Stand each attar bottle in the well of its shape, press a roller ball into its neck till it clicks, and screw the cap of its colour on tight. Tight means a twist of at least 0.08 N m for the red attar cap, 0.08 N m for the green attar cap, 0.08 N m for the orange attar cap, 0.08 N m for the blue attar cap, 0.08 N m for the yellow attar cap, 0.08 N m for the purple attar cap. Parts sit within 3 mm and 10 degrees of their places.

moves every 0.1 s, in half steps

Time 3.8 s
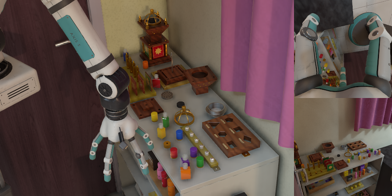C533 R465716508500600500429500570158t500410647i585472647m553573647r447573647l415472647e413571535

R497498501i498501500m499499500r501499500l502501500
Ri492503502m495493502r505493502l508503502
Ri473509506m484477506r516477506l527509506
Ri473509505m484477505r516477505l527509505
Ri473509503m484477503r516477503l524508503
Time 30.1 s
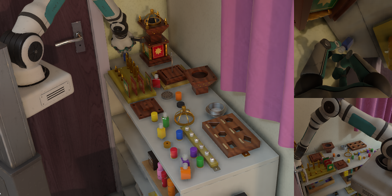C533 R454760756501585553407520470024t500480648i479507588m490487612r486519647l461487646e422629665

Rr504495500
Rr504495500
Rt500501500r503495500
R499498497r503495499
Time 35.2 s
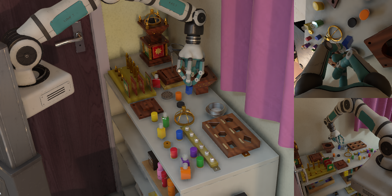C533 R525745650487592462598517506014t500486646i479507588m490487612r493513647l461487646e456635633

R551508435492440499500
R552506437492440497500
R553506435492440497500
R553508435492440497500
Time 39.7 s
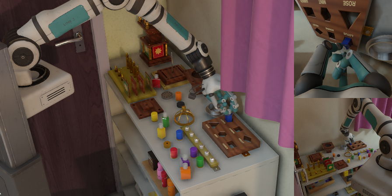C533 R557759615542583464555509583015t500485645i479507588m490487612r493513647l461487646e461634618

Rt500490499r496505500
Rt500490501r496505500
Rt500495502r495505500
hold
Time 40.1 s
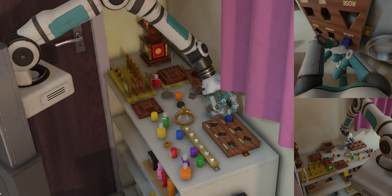C533 R557758615542583464555509583029t500472645i479507588m490487612r488519647l461487646e461634618

Rt500501502
Rt500501501
Rr499500500
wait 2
R502494488498498499500
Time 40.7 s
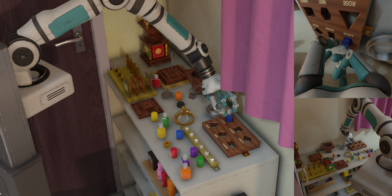C533 R557758615542583464555509583030t500473647i479507588m490487612r485521647l461487646e461634618

R505490472496496499500
R500490456496490499500
R487494445494484500500
R458502444492476504500
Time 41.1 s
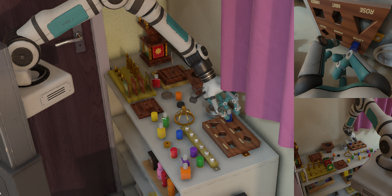C533 R557757607545582464548511587030t500473647i479507588m490487612r485521647l461487646e461631613

R431508448495470509500
R417508451500464519500
R418502456503460528500
R440494465504468527500
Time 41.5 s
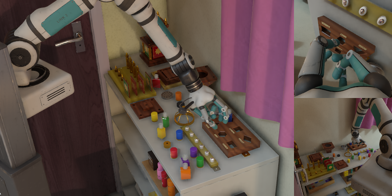C533 R541759597542587475522517596030t500473647i479507588m490487612r485521647l461487646e457620605

R462488475504476518500
R473486479505480516500
R473484479505482516500
R473482479506480515500
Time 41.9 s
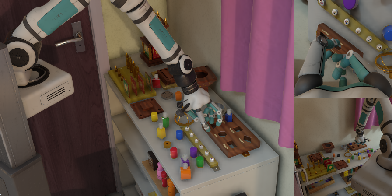C533 R534756592534593484505515599030t500473647i479507588m490487612r485521647l461487646e454615599

R473480479505478510500
R476478477506476506500
R474480477505476504500
R473484474503482497500
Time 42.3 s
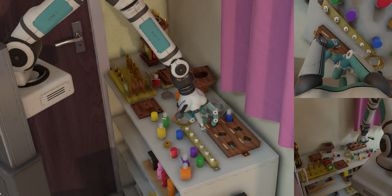C533 R529753587530595493487511599030t500473647i479507588m490487612r485521647l461487646e450610593

R471490467501490490500
R463496452499496478500
R453498438497498470500
R456498441497498472500
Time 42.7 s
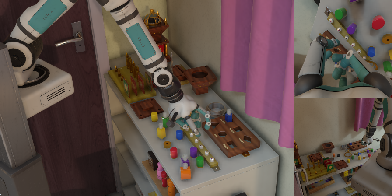C533 R522752577544590495484513598030t500473647i479507588m490487612r485521647l461487646e445606587

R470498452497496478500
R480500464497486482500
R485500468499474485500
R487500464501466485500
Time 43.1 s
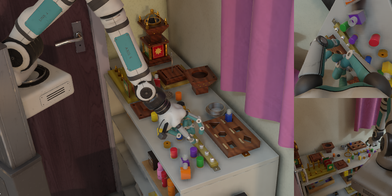C533 R517751568557582499476518595030t500473647i479507588m490487612r485521647l461487646e444606579

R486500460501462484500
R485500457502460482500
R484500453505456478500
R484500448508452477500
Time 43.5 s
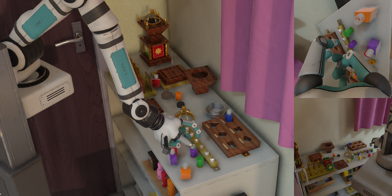C533 R515751559565574519451521585030t500473647i479507588m490487612r485521647l461487646e442610564

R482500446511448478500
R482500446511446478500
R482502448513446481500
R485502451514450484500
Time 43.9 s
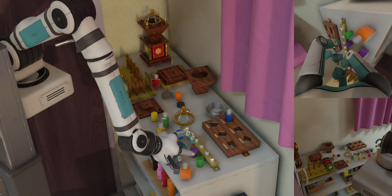C533 R511751548562560550426525562030t500473647i479507588m490487612r485521647l461487646e440621546

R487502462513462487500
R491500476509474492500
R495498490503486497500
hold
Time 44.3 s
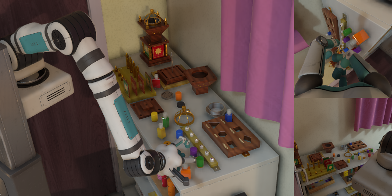C533 R509751542553553566416526547030t500473647i479507588m490487612r485521647l461487646e439631538

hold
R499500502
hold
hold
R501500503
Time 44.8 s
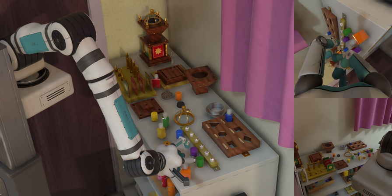C533 R509751542553553566416526547030t500473647i479507588m490487612r485521647l461487646e439631538

hold
hold
hold
R499504504
R499510504
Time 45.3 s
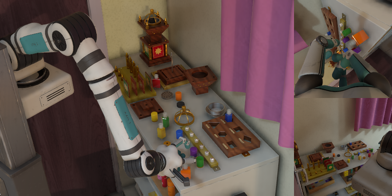C533 R509753543553553566416526547030t500473647i479507588m490487612r485521647l461487646e440631538

R499520502
R499528502
R499532502
R499530502
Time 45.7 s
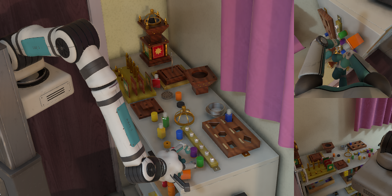C533 R510759543553553566415526547030t500473647i479507588m490487612r485521647l461487646e441636537

R499524502
R499514502
hold
hold
hold
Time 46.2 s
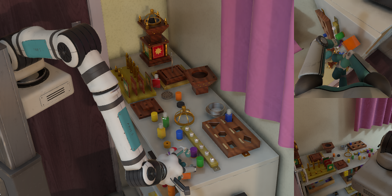C533 R510762543553553566416526547030t500473647i479507588m490487612r485521647l461487646e442639536

hold
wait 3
Rt500510501r504495500
hold
Rt500511499r504495500
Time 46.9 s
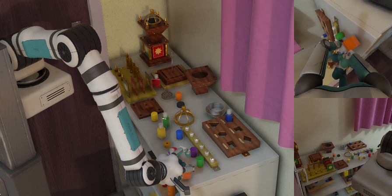C533 R510762543553553566416526547021t500482648i479507588m490487612r488518647l461487646e442639536

Rr504494500
Rt500503499r504494499
Rr503496499
Rr503496499
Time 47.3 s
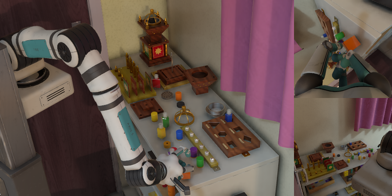C533 R510762543553553566416526547016t500485647i479507588m490487612r490514647l461487646e442639536

Rt500503499r504494498
Rt500504498r505492497
Rt500506498r505491496
Rt500508497r505491495
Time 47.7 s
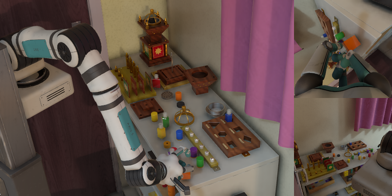C533 R510761543553553566416526547015t500485647i479507588m490487612r491512648l461487646e442639536

Rt500509496r505492495
hold
hold
hold
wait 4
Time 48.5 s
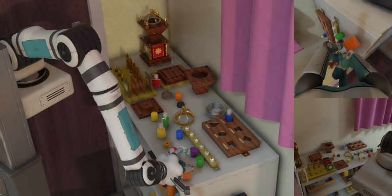C533 R510761543553553566416526547014t500486647i479507588m490487612r491513648l461487646e442639536

R497496501
R497494501
R499490502
R499488502
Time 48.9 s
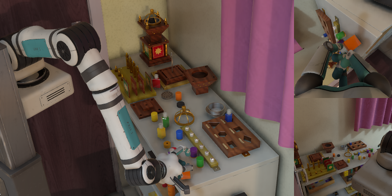C533 R509760543553553566416526547014t500487647i479507588m490487612r492513648l461487646e442638536

R499482502
R499476502
R502474501501502498500
R506474500499506497500
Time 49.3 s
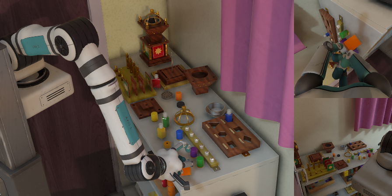C533 R510756543554553566416526548014t500487647i479507588m490487612r492513648l461487646e441635537

R524474497496516499500
R544474502494530498500
R559478520494542498500
R565482539496550499500
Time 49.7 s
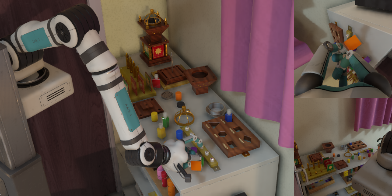C533 R521751545569554549431529566014t500487647i479507588m490487612r492513648l461487646e442627543

R561488550500552500500
R556494554500550500500
R551496557501546498500
R546498558503544499500
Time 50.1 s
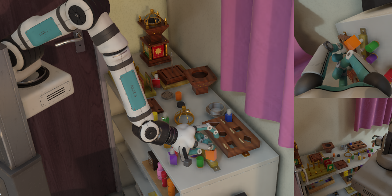C533 R533750555582553522458529586014t500487647i479507588m490487612r492513648l461487646e448622557

R544498557503544499500
R544500557500542500500
R544502557500542500500
R544502557501542498500
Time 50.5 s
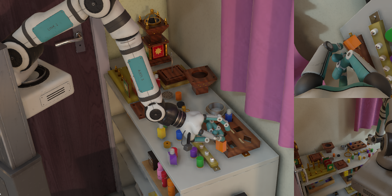C533 R543750567584553496487527595014t500487647i479507588m490487612r492513648l461487646e455621575

R542504556501542498500
R543506554501540498500
R535508546501534498500
R523508531501524498500
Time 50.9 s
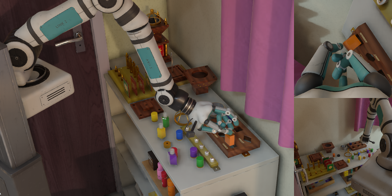C533 R552752577581553475512527596014t500487647i479507588m490487612r492513648l461487646e460625592

R510502514500514500500
hold
R498496499
hold
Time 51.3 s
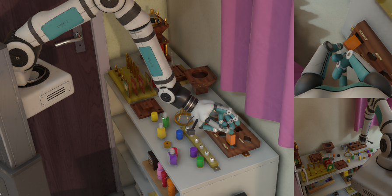C533 R553753578580553471516527595014t500487647i479507588m490487612r492513648l461487646e461627596

hold
R498498499505498497500
R499498497509496497500
R499500496509496497500
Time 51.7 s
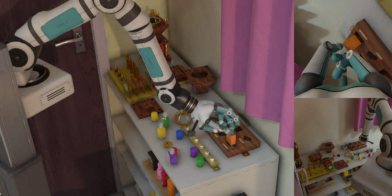C533 R553753578581553475515523596014t500487647i479507588m490487612r492513648l461487646e461627594

R499502496509496499500
R499506497507496498500
R498508499
R498508499
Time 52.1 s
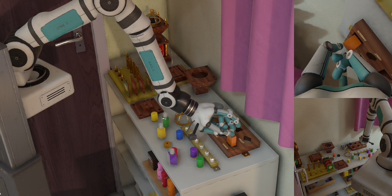C533 R553755577582553479513519597014t500487647i479507588m490487612r492513648l461487646e462628592

R498508499
R498508499
R498508499
R498508499
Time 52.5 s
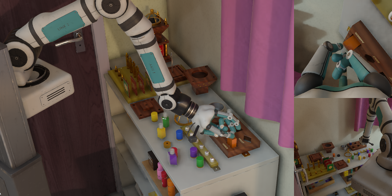C533 R554757577582553479513519597014t500487647i479507588m490487612r492513648l461487646e463630592

R496508501
R496506501
R497506501
R498502499
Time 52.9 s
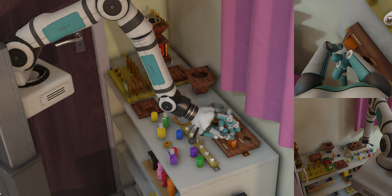C533 R553759577582553479513519597014t500487647i479507588m490487612r492513648l461487646e463631592

hold
hold
hold
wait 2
R496496499
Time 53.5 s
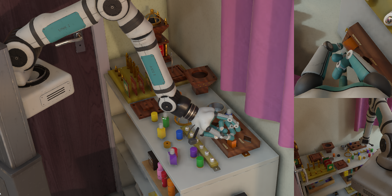C533 R553759577582553479513519597014t500487647i479507588m490487612r492513648l461487646e463632592

hold
hold
Rt500495500r498503500
Rt500491499r496505500
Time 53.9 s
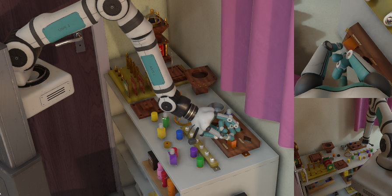C533 R553759577582553479513519597016t500484647i479507588m490487612r492514648l461487646e463631592

Rt500491499r496505500
Rt500490499r496506500
Rt500492500r496505500
Rt500496501r497503500
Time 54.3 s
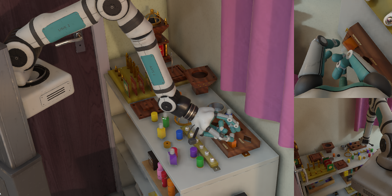C533 R553759577582553479513519597029t500473646i479507588m490487612r487521648l461487646e463631592

Rr497501499
hold
Rt500501500
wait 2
R487492502
R471484499
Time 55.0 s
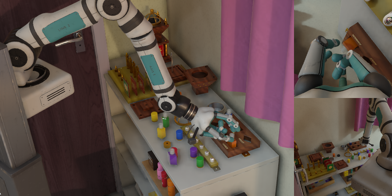C533 R552759577582553479513519597030t500473647i479507588m490487612r485521647l461487646e463631592

R446476491497500497500
R425474479495502496500
R411480464495502496500
R404486451495502496500
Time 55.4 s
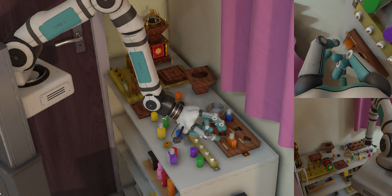C533 R538754573583551477514521597030t500473647i479507588m490487612r485521647l461487646e459624589

R404490445494502498500
R406492446494502498500
R412492448495502496500
R421494453494502498500
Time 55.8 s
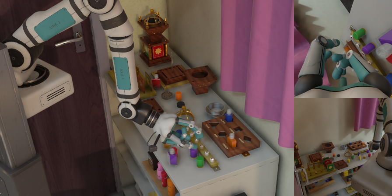C533 R518752561583548474516525596030t500473647i479507588m490487612r485521647l461487646e456621580

R442494466494502498500
R463496479
R482498490
hold
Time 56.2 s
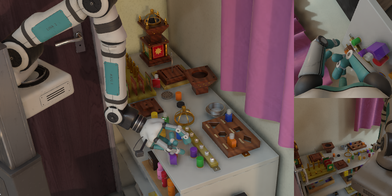C533 R509752556584547472517527595030t500473647i479507588m490487612r485521647l461487646e454620574

hold
hold
R497500501
R497500503
R491498509500502500500
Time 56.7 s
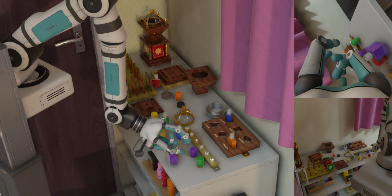C533 R509752556584547472517527595030t500473647i479507588m490487612r485521647l461487646e455621574

R479498518499506502500
R464498532501510503500
R455498540501510503500
R459498535501510503500
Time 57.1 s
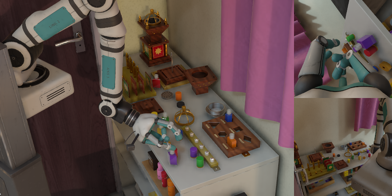C533 R501752563581549467523527594030t500473647i479507588m490487612r485521647l461487646e456620582

R471498524501506503500
R485498512499504502500
hold
R500498500500500500500
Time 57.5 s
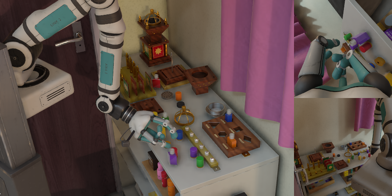C533 R499752565579550464525527593030t500473647i479507588m490487612r485521647l461487646e456619587

hold
R498500499
R500504500
R500510500
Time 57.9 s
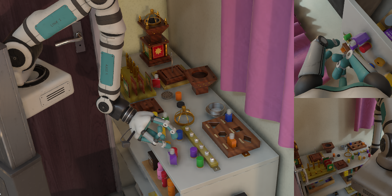C533 R499752565579550465525527593030t500473647i479507588m490487612r485521647l461487646e456619586

R501520498
R499528497
R498532499
R500532500
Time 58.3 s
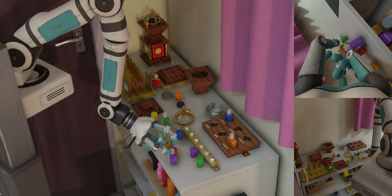C533 R499759565579550465525527593030t500473647i479507588m490487612r485521647l461487646e460625586

R498524499
R498514499
R497506501502498501500
hold
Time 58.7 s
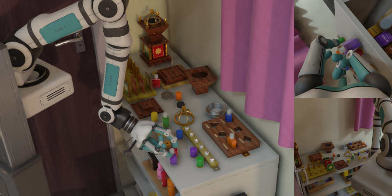C533 R499762565579550466524526593030t500473647i479507588m490487612r485521647l461487646e462630585

R498498499500500500500
hold
hold
Rt500509501r504495501
Rt500510501
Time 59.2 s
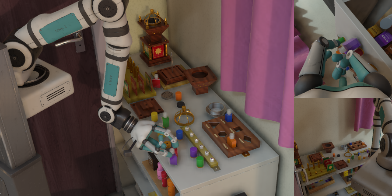C533 R499762565579550465524527593026t500478647i479507588m490487612r486519647l461487646e462630585

Rt500511500r504495501
Rt500506499r505494499
Rr504495499
hold
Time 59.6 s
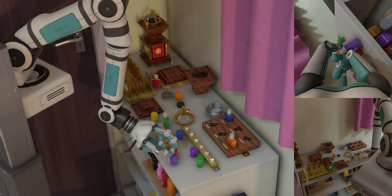C533 R499762565579550465524527593016t500485647i479507588m490487612r490514648l461487646e462629585

Rr502496499
Rt500502499r503495498
Rt500503498r504494497
Rt500504497r504493496
Rt500506496r504493495
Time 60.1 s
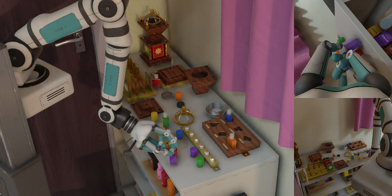C533 R499762565579550465524527593015t500485647i479507588m490487612r492512647l461487646e462629585

Rt500507496
hold
hold
hold
